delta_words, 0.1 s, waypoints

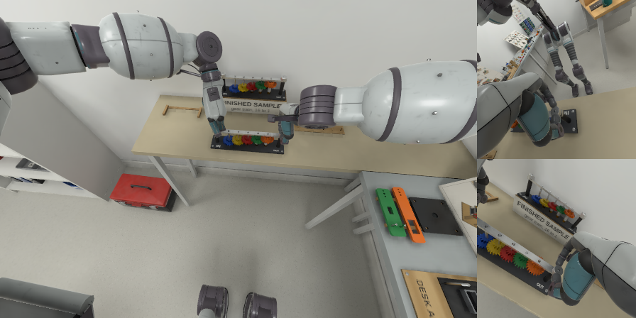R 161 499 425, -1 100 -2, 5 2 100, 9, tips 26 37 133, 27 76 136, 9 56 79. L -81 497 448, 2 100 1, -30 -1 95, 8, tips 24 -38 132, 26 -77 135, 9 -55 79. Base. Camera 576, 0 84 54, 100 0 0

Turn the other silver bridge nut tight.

R right 2 away 1 cw 16 tipright 1 close 9t499512495i501487493m500500500 L left 1 down 2 near 1 cw 16 tipleft 1 close 8t502489496i502513494m500500500 B500500500
